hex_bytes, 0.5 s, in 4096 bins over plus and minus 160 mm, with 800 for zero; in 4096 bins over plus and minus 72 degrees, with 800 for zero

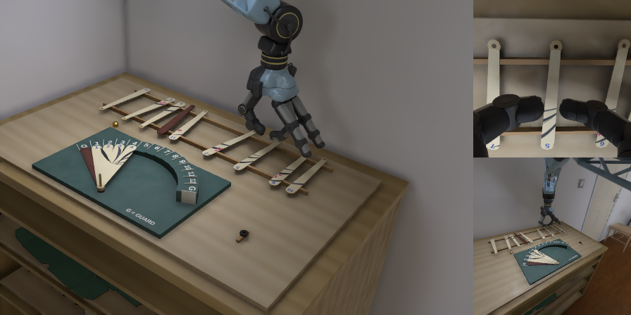R 120 627 1133, 2 100 -4, 80 -4 -60, 15, tips 0 -21 158, 30 124 157, 0 18 160, -30 124 157. Camera 1472, 4 52 85, 100 -7 0

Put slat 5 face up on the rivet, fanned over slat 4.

85C8318448057FF815E5E800800800800800800800800800800800800
